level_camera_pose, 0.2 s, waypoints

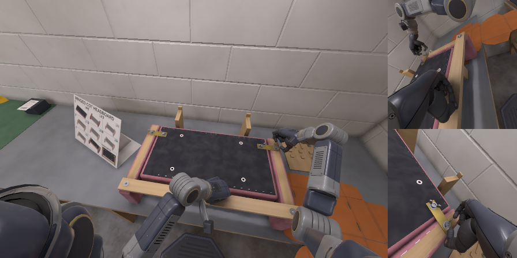R 416 586 417, 0 100 0, -26 0 97, 15, tips 17 26 106, 17 68 107, 6 43 74, -10 40 66, -21 39 59. L 94 610 172, 4 100 1, -94 4 -35, 0, tips 18 -40 103, 20 -53 104, 6 -44 72, -10 -41 65, -21 -40 58. Base. Camera 769, 0 74 67, 100 0 0
R604647354500600500474500597015t500500500i500500500m500500500r500500500l500500500 L523652293504600501406504465000t500500500i500500500m500500500r500500500l500500500 B500500500

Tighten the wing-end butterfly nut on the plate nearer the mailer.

R604647355500600499443500582012t500502500i500498500m500500498r500500499l501500499 L523654293503600501406503465000t500503503i499496504r500500499l501500499
